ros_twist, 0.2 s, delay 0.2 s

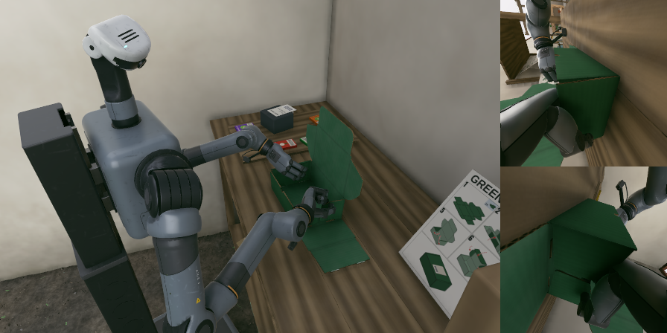R 543 -202 890, 92 -26 -30, 31 94 12, 0, tips 16 36 107, 24 50 109, 6 45 64, -14 43 56. L 581 15 869, 77 -19 -61, 25 97 1, 23, tips 16 -27 122, 25 -66 124, 6 -66 124, -14 -67 121. Base. Camera -69 -776 1613, 41 71 -57, 84 -53 -6

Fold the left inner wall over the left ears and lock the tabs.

right_twist: {linear: {x: 0.000, y: 0.000, z: 0.000}, angular: {x: 0.00, y: 0.00, z: 0.00}}
right_gripper: {position: 0.000}
right_thumb: {thumb_x: 0.000, thumb_y: 0.000, thumb_z: 0.000}
right_index: {index_x: 0.000, index_y: 0.000, index_z: 0.000}
right_middle: {middle_x: 0.000, middle_y: 0.000, middle_z: 0.000}
right_ring: {ring_x: 0.000, ring_y: 0.000, ring_z: 0.000}
left_twist: {linear: {x: -0.011, y: -0.025, z: -0.030}, angular: {x: 0.01, y: 0.03, z: -0.04}}
left_gripper: {position: 0.026}
left_thumb: {thumb_x: 0.000, thumb_y: 0.000, thumb_z: 0.000}
left_index: {index_x: 0.000, index_y: 0.000, index_z: 0.000}
left_middle: {middle_x: 0.000, middle_y: 0.000, middle_z: 0.000}
left_ring: {ring_x: 0.000, ring_y: 0.000, ring_z: 0.000}
cmd_vel: {linear: {x: 0.000, y: 0.000}, angular: {z: 0.00}}
